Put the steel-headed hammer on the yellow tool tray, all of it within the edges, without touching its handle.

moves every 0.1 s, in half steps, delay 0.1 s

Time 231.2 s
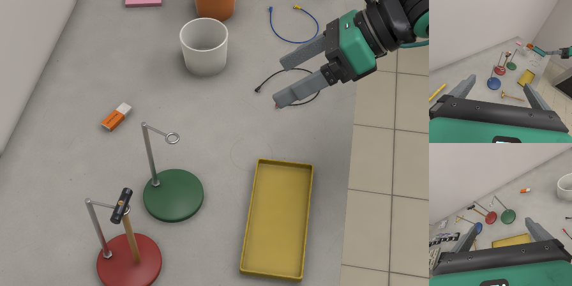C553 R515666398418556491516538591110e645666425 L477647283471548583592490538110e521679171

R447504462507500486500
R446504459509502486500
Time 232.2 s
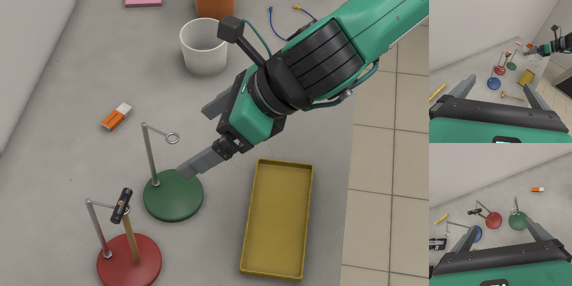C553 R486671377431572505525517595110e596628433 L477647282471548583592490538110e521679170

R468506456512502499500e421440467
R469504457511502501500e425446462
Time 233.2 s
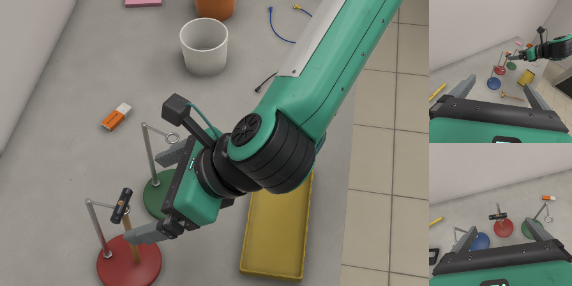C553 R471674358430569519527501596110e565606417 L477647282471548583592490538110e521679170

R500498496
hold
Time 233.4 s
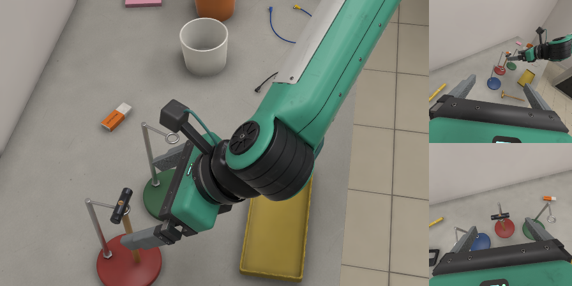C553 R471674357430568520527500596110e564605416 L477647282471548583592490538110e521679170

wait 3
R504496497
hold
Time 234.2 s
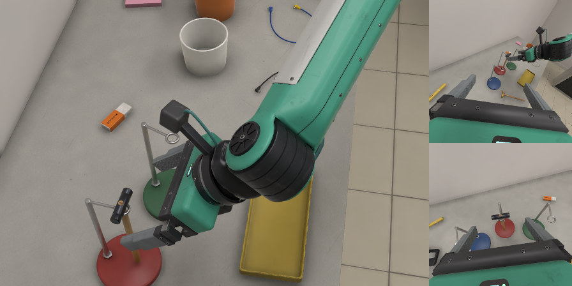C553 R471674357430568520527500596110e563605415 L477647282471548583592490538110e521679170

R489510504500500500460e488490488
R477522507500500500460e479484479
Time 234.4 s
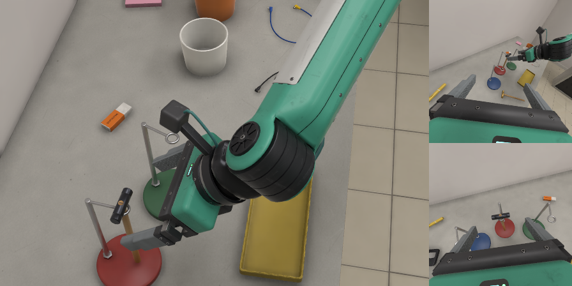C553 R471674357430568520527500596109e563605415 L477647282471548583592490538110e521679170

R472526507502502501468e474494481
R475524506e476506486
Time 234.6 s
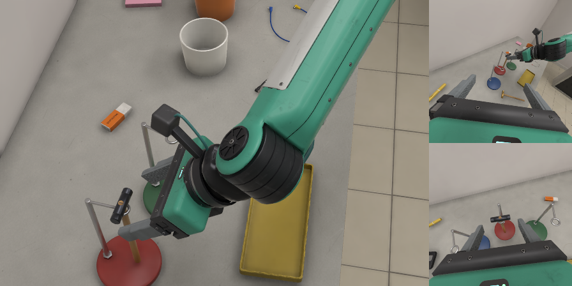C553 R467677358430568520528500596070e562603413 L477647282471548583592490538110e521679170

R481518507500500500500
R487512505
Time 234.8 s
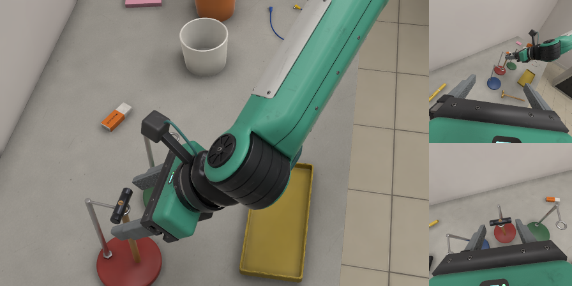C553 R465680359430568521528500596068e559604412 L476647282471548583592490538110e521679170

R495504502
hold
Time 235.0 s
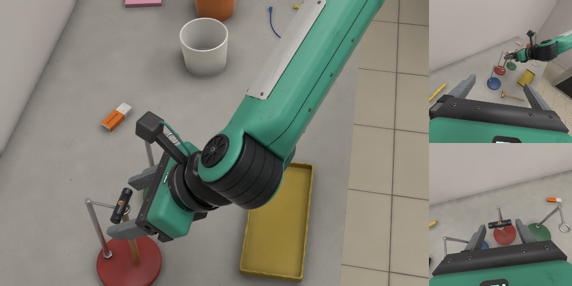C553 R463681359430568521528500596068e558605412 L477647282471548583592490538110e521679170

hold
R503498499500500500460
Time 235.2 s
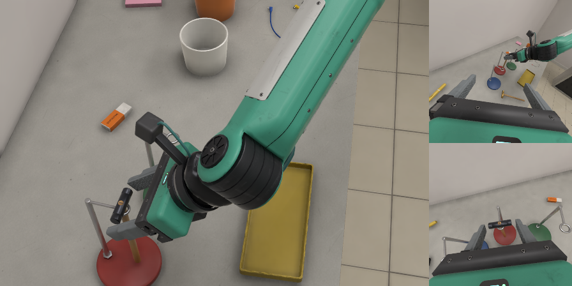C553 R463681359430568521528500596068e558605412 L477647282471548583592490538110e521679170

R501498498500500500460
R501498498500500500460
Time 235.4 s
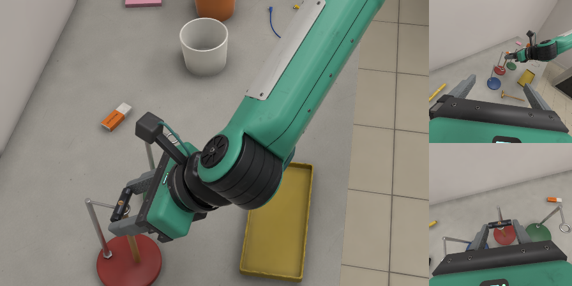C553 R463681359430568520528500596049e558605412 L477647282471548583592490538110e521679170

R503498499500500500490
R503498499500500500490
R503498499500500500490
hold
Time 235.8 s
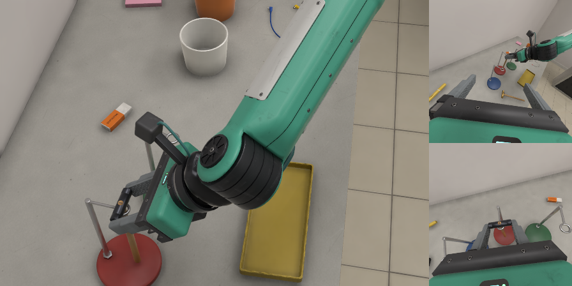C553 R463682359430568520528500596049e558605412 L477647282471548583592490538110e521679170

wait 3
R503480499
R503460499
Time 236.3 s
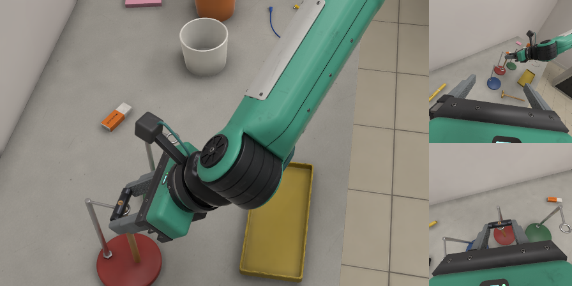C553 R463681359430569520528500596049e558605412 L477647282471548583592490538110e521679170

R502438496
R504426497
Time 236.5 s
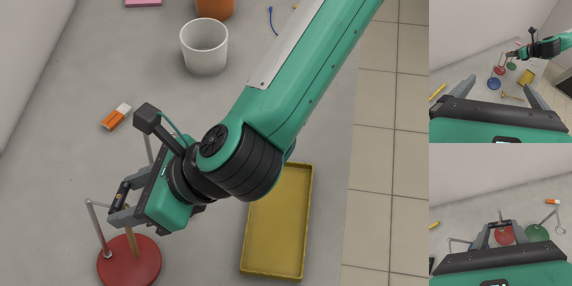C553 R463676359430569520528500596049e559603412 L477647282471548583592490538110e521679170

R503412499
R501404498
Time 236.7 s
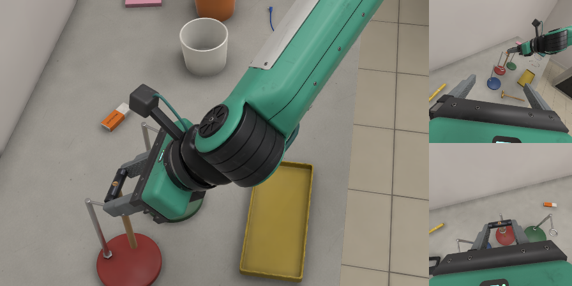C553 R463668359430569520528500596049e562600412 L477647282471548583592490538110e521679170

R501402498502500501500
R501408498e518472495
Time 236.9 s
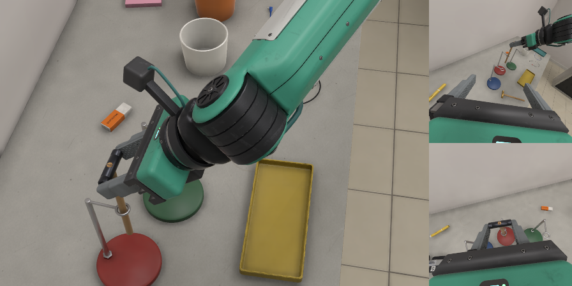C553 R463657359430568520528500596049e565595411 L477647282471548583592490538110e521679170

R503420499e513480495
R503434499
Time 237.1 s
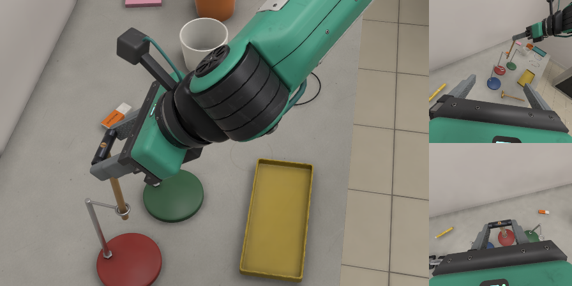C553 R463648359430568520528500596049e568592411 L477647282471548583592490538110e521679170

R503452499
R503466499
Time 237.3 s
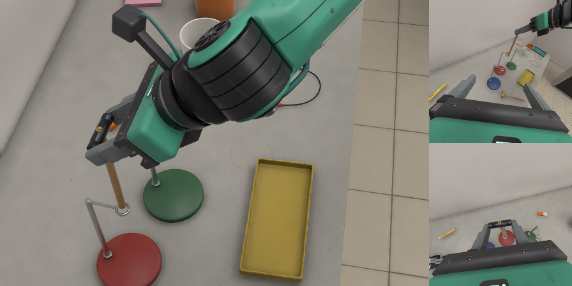C553 R463641359430568520528500596049e570590411 L477647282471548583592490538110e521679170

R501482498
R501492498
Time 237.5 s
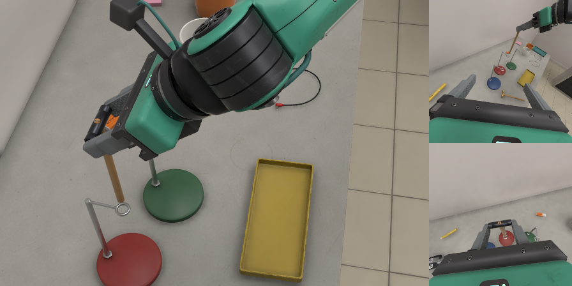C553 R463639359430568521528500596049e570589410 L477647282471548583592490538110e521679170

hold
hold
R522488510497502501500
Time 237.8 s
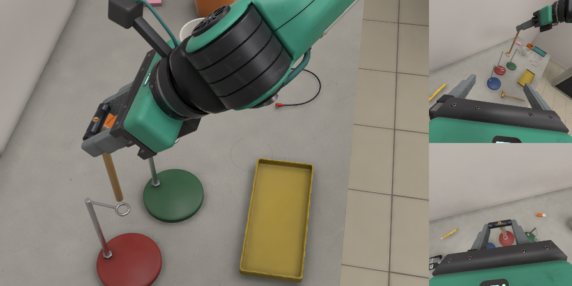C553 R463638359430568521528500596049e570588410 L477647282471548583592490538110e521679170

R542478524490502502500
R557474534478504505500
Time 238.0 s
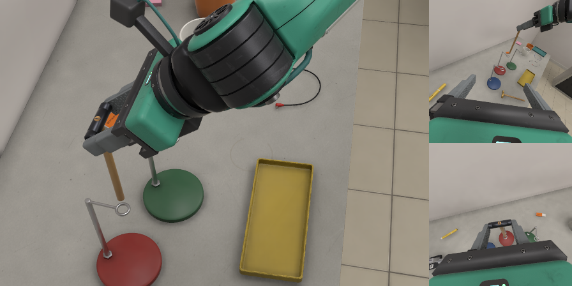C553 R465638360430568521528500596049e572589411 L476647282471548583592490538110e521679170

R564478539464508505500
R562486538456510504500
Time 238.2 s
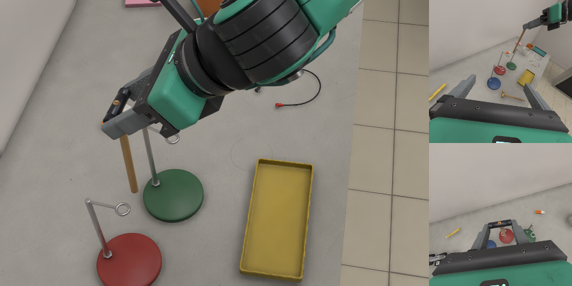C553 R471635364429568516530508595049e580593417 L477647282471548583592490538110e521679170

R559492534451510501500
R557500534450510498500
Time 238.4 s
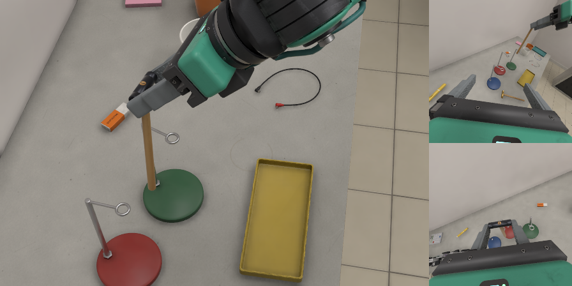C553 R478634368428569507533525591049e588600424 L477647282471548583592490538110e521679170

R558508532450512494500
R556514531451512490500
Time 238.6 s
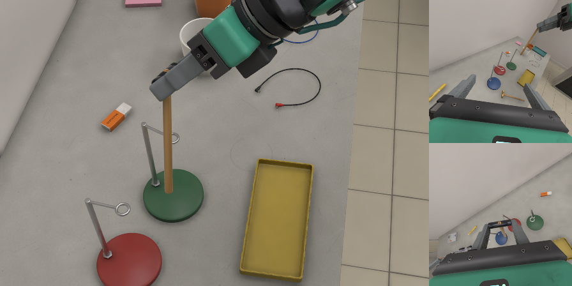C553 R484634372428569497536542584049e597610429 L477647282471548583592490538110e521679170

R554520530451512486500
R551528528452512484500
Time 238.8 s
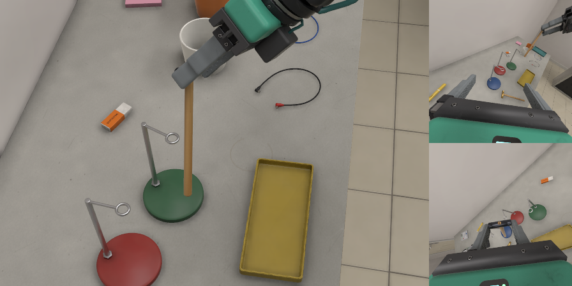C553 R490635375430570487541555572049e603620432 L477647282471548583592490538110e521679170

R549534528454512480500
R548542529456512477500
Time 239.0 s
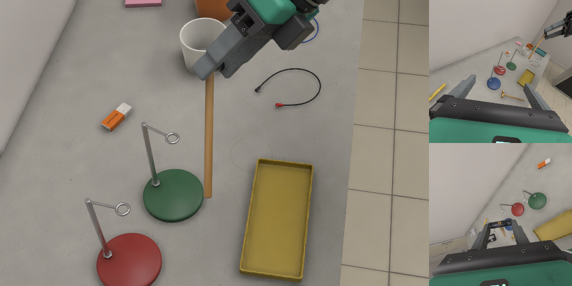C553 R495638379433570477548565559049e609630434 L477647282471548583592490538110e521679170

R546546528457512473500
R544552525459514470500
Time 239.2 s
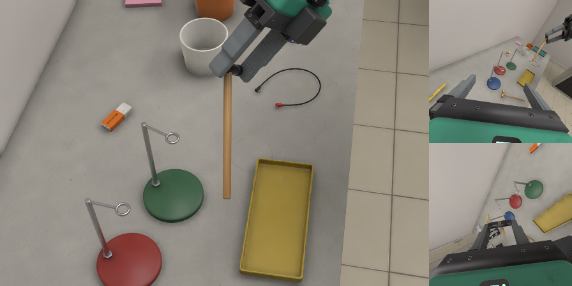C553 R501643382437571468556570545049e614640435 L477647282471548583592490538110e521679170

R543558522463514467500e533546496
R538564522465514466500
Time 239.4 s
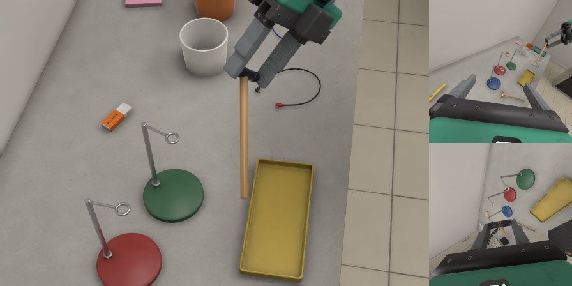C553 R505649385443571459565569530049e617648434 L477647283471548583592490538110e521679170

R536570522467512462500
R533574520470514460500
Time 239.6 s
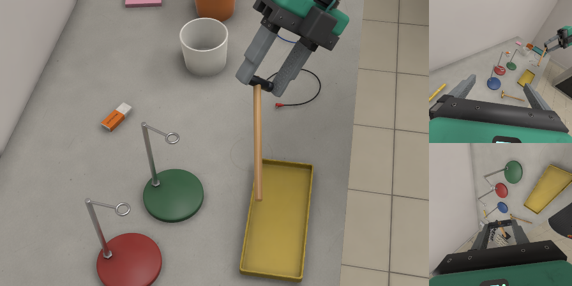C553 R509656388450572452575564517049e621652433 L477647282471548583592490538110e521679170

R529580518473514459500
R528586515476514458500
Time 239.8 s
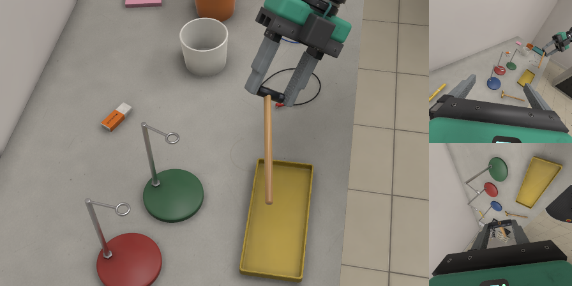C553 R513665390458573445584553506049e623655433 L477647282471548583592490538110e521679170

R524588514479514455500
R521594512485514453500
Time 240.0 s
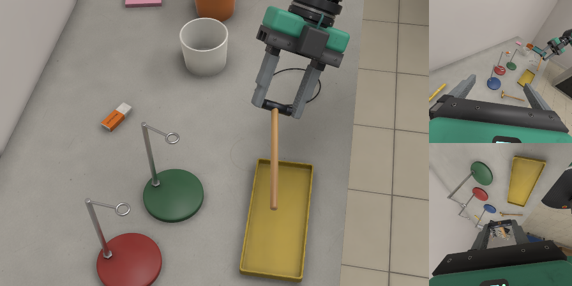C553 R516674392467573440592539496049e624657432 L477647282471548583592490538110e521679170

R517598510488514455500
R512596508490512464500
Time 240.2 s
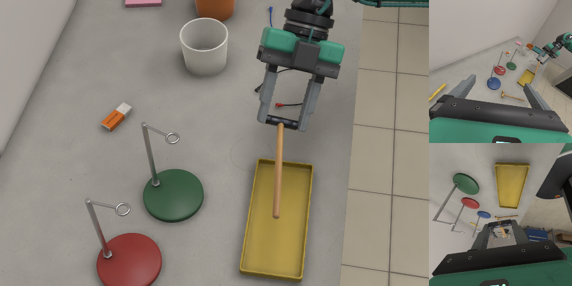C553 R518685393477574436597521489049e623655433 L477647283471548583592490538110e521679170

R509590504496508476500
R507576503500504487500
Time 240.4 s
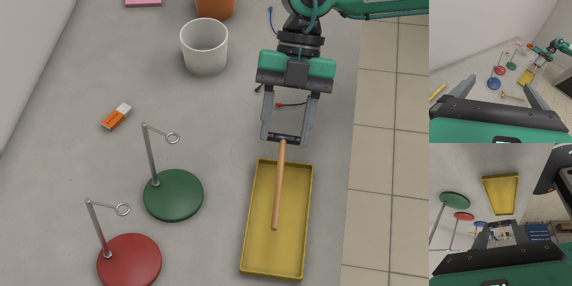C553 R519696394484573434599507484049e621651434 L477647282471548583592490538110e521679170

R506558501500502496500
R504540500
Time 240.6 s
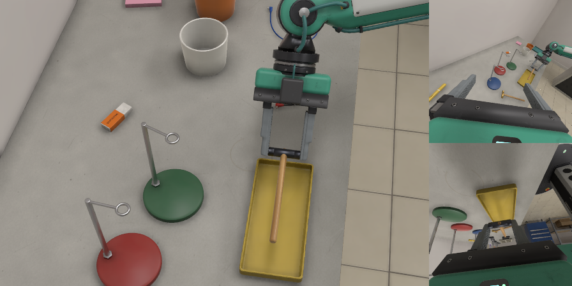C553 R520705395488574434598501483049e619648434 L477647283471548583592490538110e521679170

R503526499
R503510499
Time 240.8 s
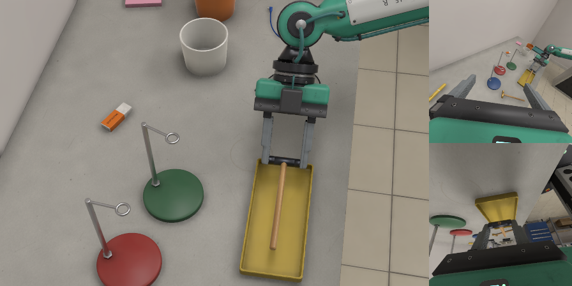C553 R520710395488574433598500482049e618647434 L477647282471548583592490538110e521679170

hold
hold
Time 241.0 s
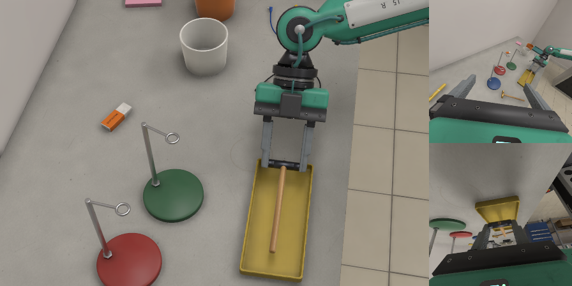C553 R520712395488574434598500482049e617646434 L477647282471548583592490538110e521679170

hold
hold
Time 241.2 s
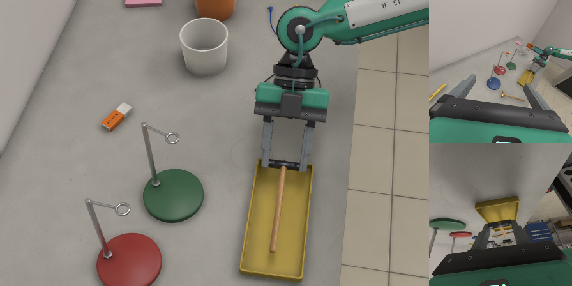C553 R520712395488574434598501482049e617647434 L477647282471548583592490538110e521679170

hold
R502496496
R502494496
hold
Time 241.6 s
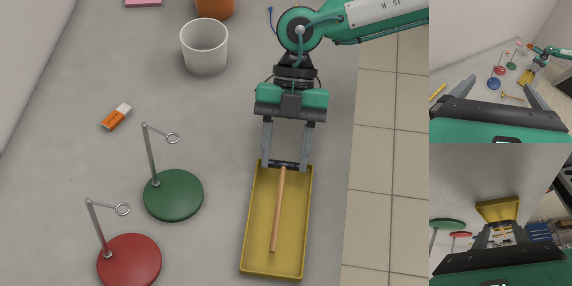C553 R520712395488574434598501482049e617647434 L477647282471548583592490538110e521679170

hold
hold
R503510499501500498500
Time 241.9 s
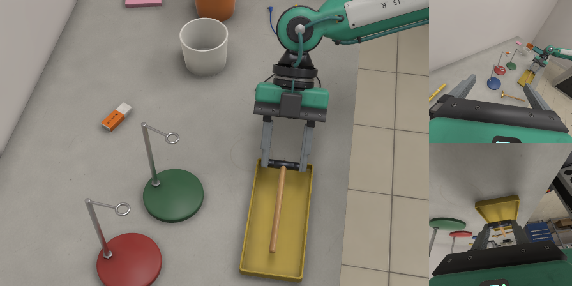C553 R520712395488574434598501482049e617647434 L477647282471548583592490538110e521679170

R504524500
R504528500
